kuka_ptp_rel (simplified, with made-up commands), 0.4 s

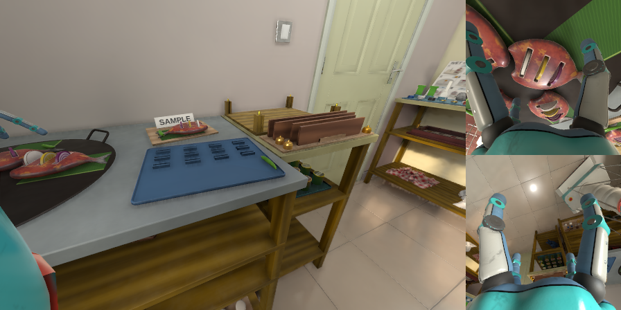R joints 66 98 -28 123 122 -110 -38, 301 -379 313, 0 0 -100, 0 100 0, 126, tips 0 -73 123, 72 0 123, 0 72 123, -72 0 123. L joints -51 58 57 93 -104 96 36, 63 730 61, 0 0 -100, 30 95 0, 126, tips 0 72 123, 96 0 108, 0 -71 123, -96 0 109. Torso joints 418. Base. Head 40 27. Camera 146 59 220, 68 57 -45, 64 -77 0

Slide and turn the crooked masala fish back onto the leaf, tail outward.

L: PTP_REL {A1 1.28, A2 -0.90, A3 -2.68, A4 -0.06, A5 -1.40, A6 -1.74, A7 1.91}
